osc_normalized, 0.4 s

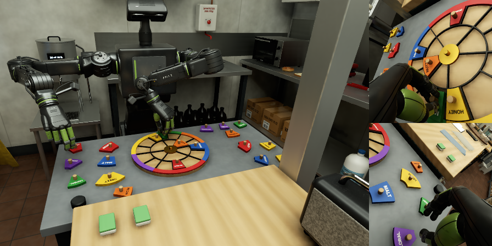R 441 -372 98, 4 3 -100, 94 35 5, 22, tips 15 28 124, 24 65 125, 6 65 125, -10 40 66, -21 39 60. L 345 -4 44, -13 5 -99, -75 -66 6, 3, tips 15 -37 124, 24 -55 126, 6 -55 126, -10 -43 56, -22 -42 51. Base. Camera 1225 -246 522, -84 32 -43, 34 94 3

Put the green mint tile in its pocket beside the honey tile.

[0.000, 0.002, 0.001, 0.000, 0.000, 0.000, 0.53, 0.000, 0.000, 0.000, 0.000, 0.000, 0.000, 0.000, 0.000, 0.000, 0.000, 0.000, 0.000, 0.000, 0.000, 0.000, 0.053, 0.000, -0.010, 0.003, -0.011, 0.010, 1.00, 0.000, 0.000, 0.000, -0.003, 0.010, -0.006, 0.000, 0.000, 0.000, 0.000, 0.000, 0.000, 0.000, 0.000, 0.000, 0.000, 0.000, 0.000]
